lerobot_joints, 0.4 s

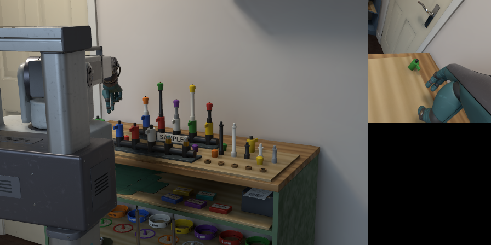R joints -16 86 169 4 -50 -6, 768 234 968, -1 -1 -100, 93 36 -1, 43, tips 15 19 122, 23 76 123, 6 76 122, -8 31 79, -18 32 71. Torso joints 711. Base. Camera -1056 -755 1384, 92 33 -23, 33 -94 -1
{"j1.pos": -16.2, "j2.pos": 86.3, "j3.pos": 168.5, "j4.pos": 3.6, "j5.pos": -50.0, "j6.pos": -6.2, "grip.pos": 46, "thumb_x.pos": 14.6, "thumb_y.pos": 18.6, "thumb_z.pos": 122.2, "index_x.pos": 23.4, "index_y.pos": 76.0, "index_z.pos": 122.6, "middle_x.pos": 6.3, "middle_y.pos": 76.2, "middle_z.pos": 122.4, "ring_x.pos": -8.4, "ring_y.pos": 31.1, "ring_z.pos": 78.6, "little_x.pos": -18.4, "little_y.pos": 32.4, "little_z.pos": 70.6, "t1.pos": 711.2, "forward.pos": 0.0, "left.pos": 0.0, "turn_left.pos": 0.0}

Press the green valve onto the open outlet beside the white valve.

{"j1.pos": -22.4, "j2.pos": 85.3, "j3.pos": 251.6, "j4.pos": -12.2, "j5.pos": -50.2, "j6.pos": 19.5, "grip.pos": 46, "thumb_x.pos": 14.6, "thumb_y.pos": 18.6, "thumb_z.pos": 122.3, "index_x.pos": 23.4, "index_y.pos": 76.7, "index_z.pos": 122.5, "middle_x.pos": 5.8, "middle_y.pos": 76.8, "middle_z.pos": 122.3, "ring_x.pos": -8.4, "ring_y.pos": 31.4, "ring_z.pos": 77.3, "little_x.pos": -18.2, "little_y.pos": 32.7, "little_z.pos": 71.1, "t1.pos": 711.1, "forward.pos": 0.0, "left.pos": 0.0, "turn_left.pos": 0.0}
